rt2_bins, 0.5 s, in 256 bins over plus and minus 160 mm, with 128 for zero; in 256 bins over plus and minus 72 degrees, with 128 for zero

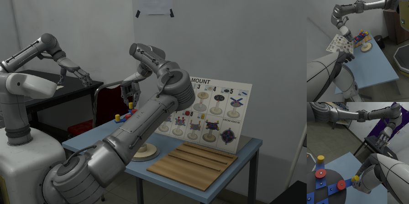R 585 114 197, -1 1 -100, -34 94 1, 4, tips 16 36 134, 17 64 135, 7 49 68, -11 47 60. L 509 448 235, 0 0 -100, -36 93 0, 104, tips 6 35 118, 25 -136 118, 7 -137 118, -12 -138 114. Base. Camera -252 -830 611, 68 66 -31, 68 -73 -5

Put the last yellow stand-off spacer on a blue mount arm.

0 128 128 122 128 128 128 255 128 128 128 128 128 128 128 128 128 128 128 128 128 128 128 128 128 128 0 128 128 128 128 128 128 128 128 128 128 128 128 128 128 128
